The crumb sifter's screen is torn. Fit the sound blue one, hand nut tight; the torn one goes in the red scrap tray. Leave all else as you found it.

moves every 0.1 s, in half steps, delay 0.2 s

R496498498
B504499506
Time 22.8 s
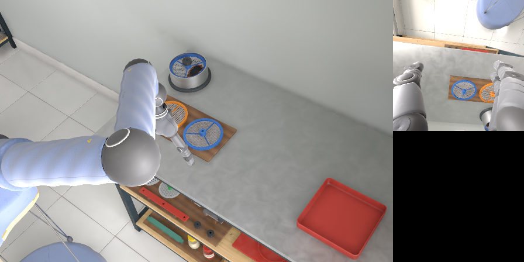C549 R436811499499600500419500558153t500408677i515590678m485590678e440688397

B513498520
R500498504 B525497536
B534496549
B539495556
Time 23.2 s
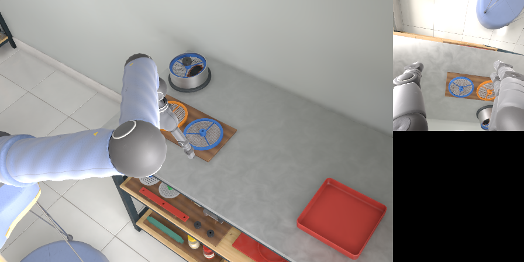C549 R437811512500600500415500553153t500408677i515590678m485590678e448688413

B539495557
B534496549
B524497535
B512498518
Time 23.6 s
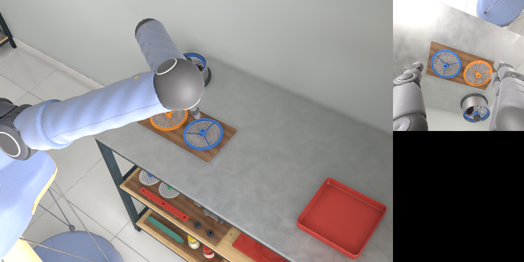C549 R439812558499600499407500537153t500408677i515590678m485590678e465688456

hold
hold
hold
hold
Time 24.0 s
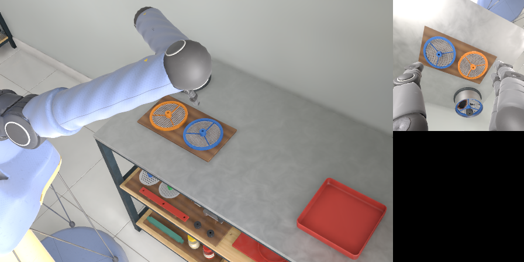C549 R438811560500600500406500535153t500408677i515590678m485590678e467688463

hold
hold
hold
R499500514501510498500t500502500i500498500m500498500
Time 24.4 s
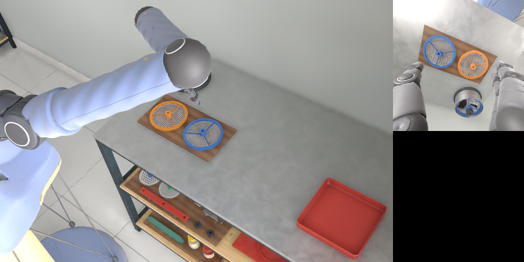C549 R438811561499600499406500535153t500408677i515590678m485590678e467688464

R501506538501524498500t500511500i500489500m500489500
R502510561500538500500t500512500i500488500m500488500
R505512576500548500500t500510499i500490499m500490499
R507512588503554500500t500508499i500490499m500490499
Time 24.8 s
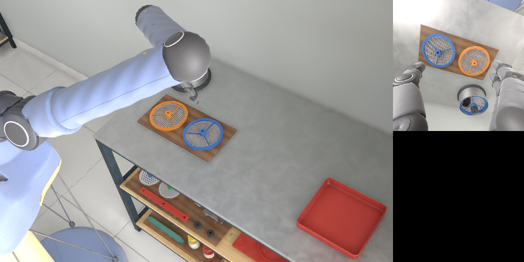C549 R439813569500600499414500551140t500418677i515580679m485580679e466684474

R507514595503560500500t500506500i500489500m500489500
R507514598503562500500t500506500i500488500m500488500
R509514599503564500500t500507500i500488500m500488500
R510516600504564501500t500507500i500488500m500488500
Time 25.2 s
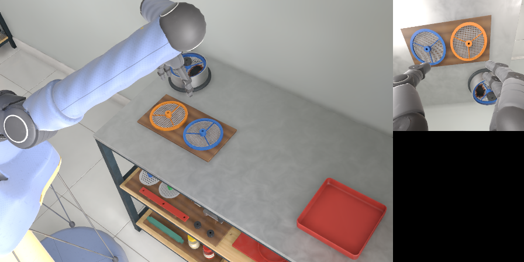C549 R441818593500600498451501587114t500428677i515565678m485565678e464680497

R509516602504562501500t500508500i500488500m500488500
R507514600503562500500t500508500i500488500m500488500
R509514599503564500500t500509500i500488500m500488500
R509514599503564500500t500509500i500488500m500488500
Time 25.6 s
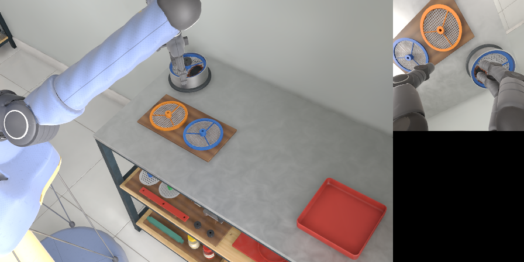C549 R444821612500600499491501600093t500437677i515552678m485552678e461682519

R508514596504562498500t500510500i500488500m500488500
R507512585504554498500t500509500i500495500m500495500
R506508572503546500500t500511500i500496500m500496500
R504504548503532500500t500512500
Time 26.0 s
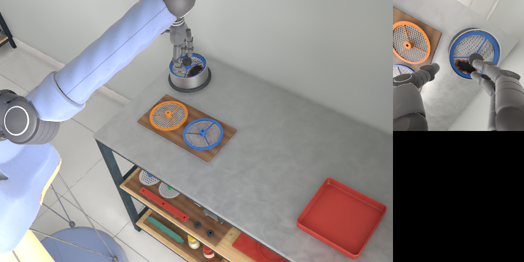C549 R446826636500600499541501591067t500450677i515539678m485539678e457688538

R501500528503518500500t500501500i500499500m500499500
R500498513503510500500t500506499i500492499m500492499
R499496504t500504500i500499500m500499500
R499496502501502498500t500505500
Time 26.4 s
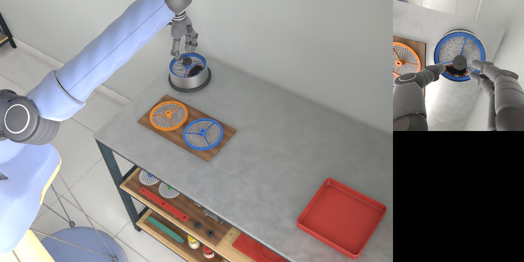C549 R447827642499600499553501585058t500456677i515536678m485536678e455691544

Rt500503500
hold
hold
hold
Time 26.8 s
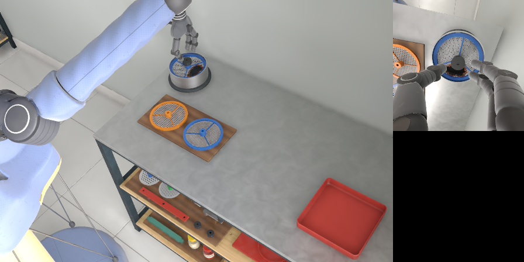C549 R447827642500600500553500585052t500462676i515536678m485536678e455691544

hold
R494494498
hold
R496494499
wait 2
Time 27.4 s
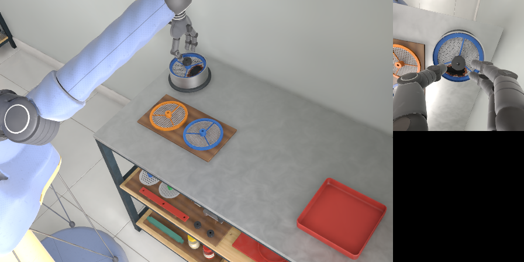C549 R447826642500600500553500585052t500462676i515536678m485536678e455690544

R498510499t500502500i500498500m500498500
R498522499t500503500i500497500
R500534497t500502500i500499500e510532510
R500540497
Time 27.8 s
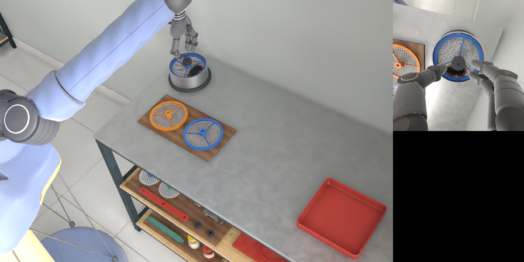C549 R447828642500600500553500585050t500463676i515535678m485535678e455692545

R498532496
R497518498
R497506498
hold
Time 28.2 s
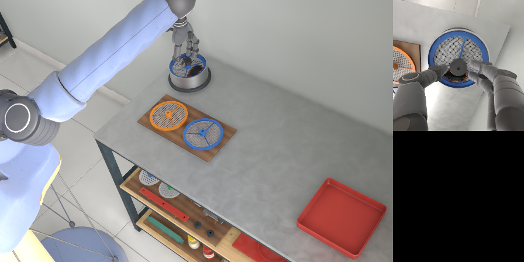C549 R447836642500600500553500585048t500464676i515535678m485534678e457696546

hold
R498500499t500508500i500492500m500495500
R497504498500498500500t500510500i500490500
R497502498500496500500t500505500i500495500m500495500
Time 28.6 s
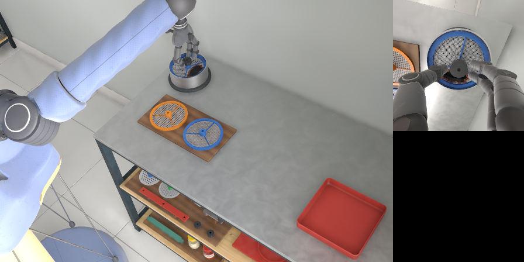C549 R447837642500600500553500585047t500465676i515534678m485534678e457697546

R497498500500496500500t500499500i500496500m500495500
R497496500500494500500i500500499m500495500
R498498499501484498500t500506498i500496499m500497499
R497498498501452498500t500517495i500489497m500491497
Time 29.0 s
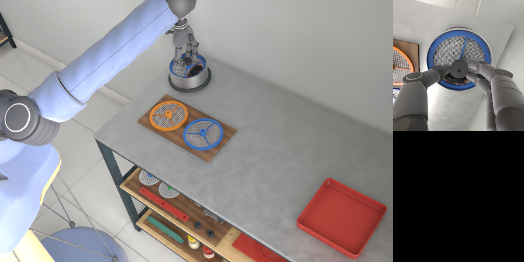C549 R447838641500600500551500586036t500469677i515527678m485528678e456697547

R497496498500418500500t500524492i500483495m500486495
R497494500500404500500t500523491i500482494m500484494
R497494500500402500500t500522492m500484495
R497494500500402500500t500521493i500484495m500485496
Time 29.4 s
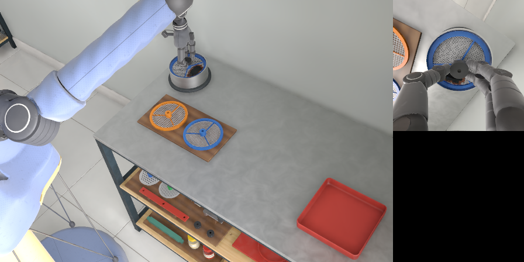C549 R447838641500600500508500600031t500473676i515526678m485526677e453692548

R496494499501402498500t500519493i500485495m500487496
R496494499501404498500
R496494499500406500500t500518494i500486496m500488496e478484519
R494494498500408500500t500517494i500487496m500489496e490496513
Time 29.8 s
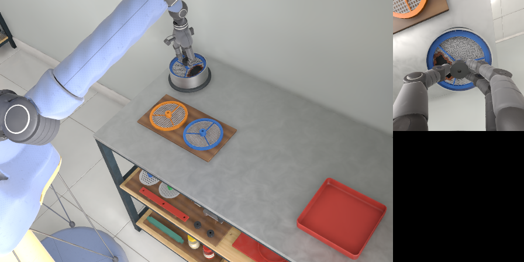C549 R447838642500600500430500572031t500472676i515525677m485525677e447685552

R494494498501408498500e497504508
R495494496501406498500m500490497e501508506
R495494496498406499500e501508506
R495494496498406499500e502510507
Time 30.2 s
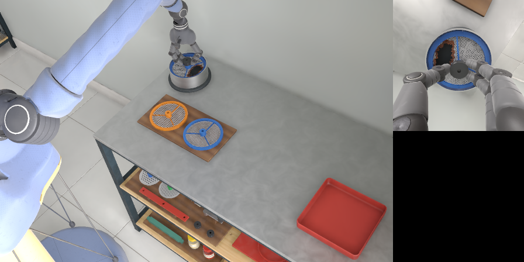C549 R447838642500600500401500517031t500472676i515525678m485525677e446683553

R495494496500406500500e502508504
R495494496500406500500e502508504
R495494494500406500500e502508504
R496494495500406500500e502508504
